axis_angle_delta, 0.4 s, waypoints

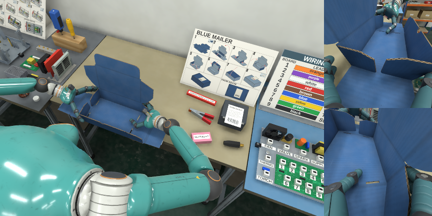R 489 -85 831, 32 84 -44, 93 -18 33, 74, tips 0 -45 146, 12 46 147, -12 47 147. L 444 143 835, 22 -86 -46, -97 -23 -5, 126, tips 0 100 128, 12 -96 133, -12 -96 133. Base. Camera -74 -380 1734, 57 17 -80, 36 -93 5

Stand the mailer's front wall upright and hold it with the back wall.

right position: 0.0 -0.1 -0.9; rotation: -0.61 -0.77 -0.19 1.3; gripper: 7.8; thumb: 0.0 -0.3 0.0; middle: 0.0 0.0 0.0
left position: 0.8 -1.1 0.2; rotation: -0.01 0.31 -0.95 6.9; thumb: 0.0 0.7 -0.7; index: 0.0 -0.7 -0.5; middle: 0.0 -0.6 -0.5
base: 0.0 0.0 0.0
